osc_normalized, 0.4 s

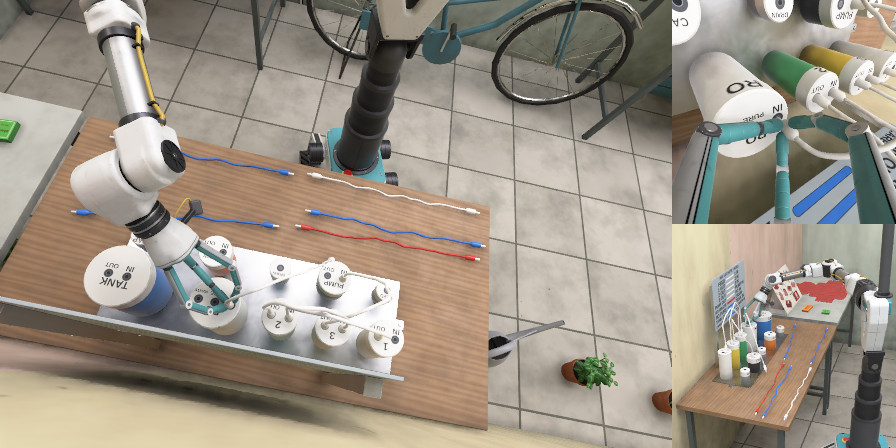R 672 -461 204, 48 41 -77, 62 46 63, 8, tips 0 -8 197, 11 6 198, -10 3 198. Base. Camera 808 -358 909, -36 17 -92, 13 98 13

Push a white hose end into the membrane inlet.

[-0.008, -0.010, -0.049, 0.000, 0.000, 0.000, 0.87, 0.000, 0.013, -0.005, -0.027, -0.016, -0.016, 0.023, -0.016, -0.016, 0.000, 0.000, 0.000]
